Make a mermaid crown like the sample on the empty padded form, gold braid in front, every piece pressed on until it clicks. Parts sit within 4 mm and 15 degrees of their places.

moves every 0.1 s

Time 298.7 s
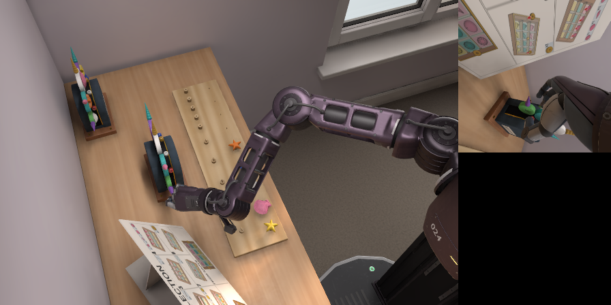C558 R470770388481568571403496477027t513512591i513566591m505537562r491534555l482532550e537704407

R510498507485510502500t501506499i501495499m500500499r500500499l500501499
R511499506485511502500t500501500i500498500m500499500r501500500l501500500
R511500506486511502500i500501501m500500501
R511501506486511501500m500500501r500500501l500500501
R512503507486512501500
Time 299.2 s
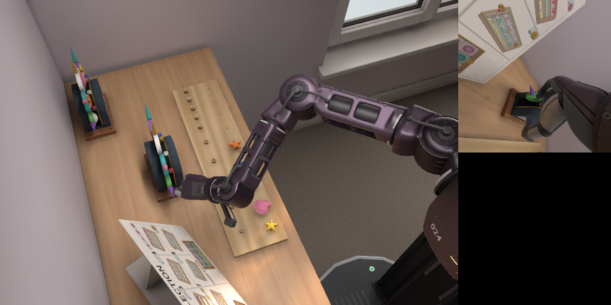C558 R477771391492586550401490502024t513514590i513565592m505537562r492534555l482533550e542703415

R512504506487513501500t500499500
R511505505488512501500
R510505504490510501500
R507503503493508501500
R504502501
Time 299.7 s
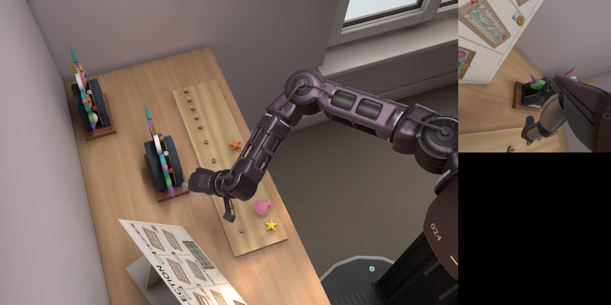C558 R481774393498594535403490521025t513514590i513565592m505537562r492534556l482533550e545704420

R502500500
R501499499500500500500
hold
B500500499
B500500490
B500501473
B499503455
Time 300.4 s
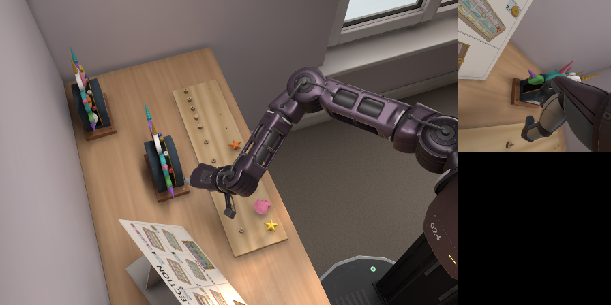C558 R483774399500594535404490526025t513514590i513565592m505537562r492534556l482533550e548704423

B499504444
B499504441
B499503445
R500500499 B500502455
B500502473
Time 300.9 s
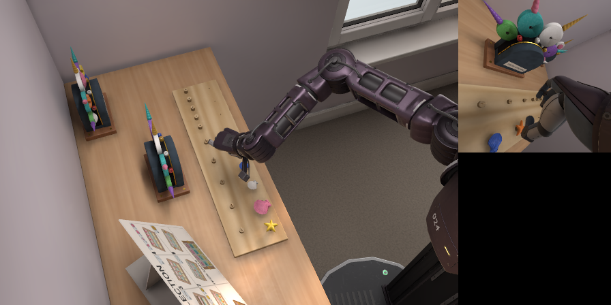C558 R499774427506594534411490544025t513514590i513565592m505537562r492534556l482533550e567704437

hold
hold
hold
hold
hold
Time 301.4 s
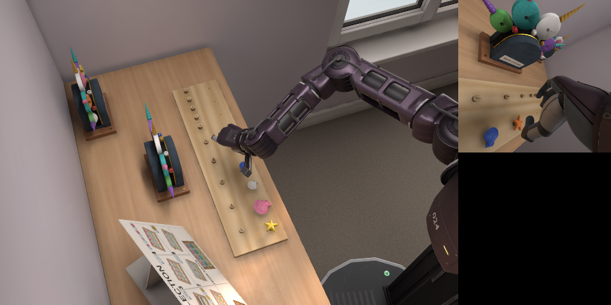C558 R500774428507594534412490546025t513514590i513565592m505537562r492534556l482533550e569704438

hold
R503501499498503501500
R506504500495506502500
R510507501493510503500
R512510500492513504500
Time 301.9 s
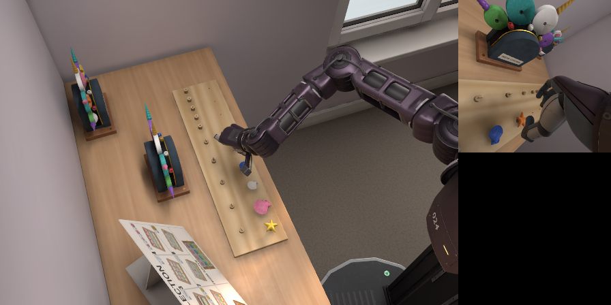C558 R503776429507596527416491554025t513514590i513565592m505537562r492534556l482533550e570705438

R512512500491515505500
R512513500491515505500
R512514499492515505500
R511515498493516505500
R510516498494516505500
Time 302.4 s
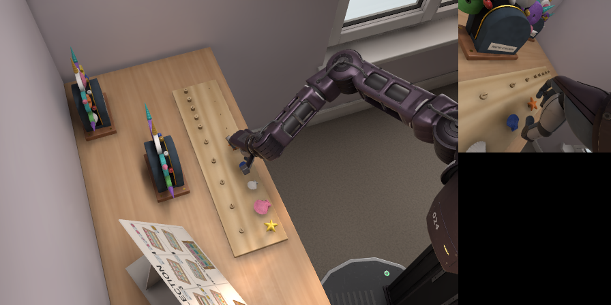C558 R508782428504599512433494574025t513514590i513565592m505537562r492534556l482533550e573709439

R510516498495516505500
R508513498496513504500
R505510498497510504500
R503507498498507503500
R502505498499504501500
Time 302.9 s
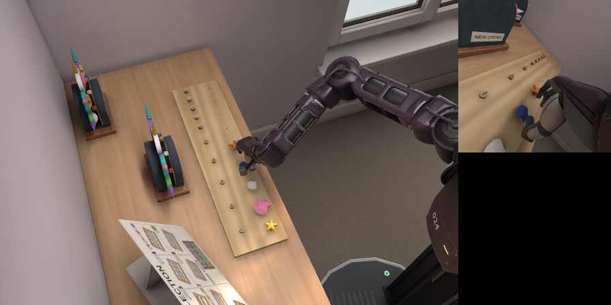C558 R512790427497600503454496589025t513514590i513565592m505537562r492534556l482533550e573713438

R501503499
R501501499
R501500499
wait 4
R500500499
hold
hold
hold
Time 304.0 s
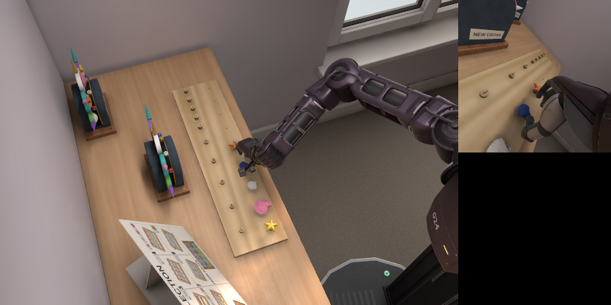C558 R512791427498600503455496589025t513514590i513565592m505537562r492534556l482533550e572714437

R500505499
R500511499500500501500e496503496
R500515499
R500514499
R501512500
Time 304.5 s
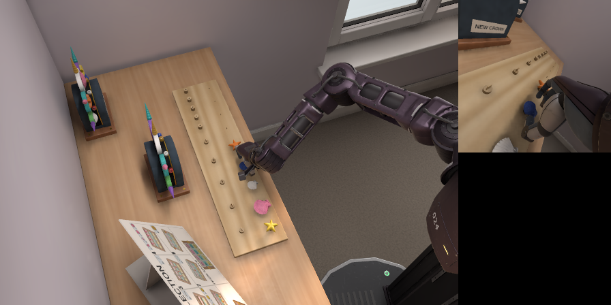C558 R512797427497600503455496589025t513514590i513565592m505537562r492534556l482533550e571716435

R500508499
R500505499
R501503499
hold
hold
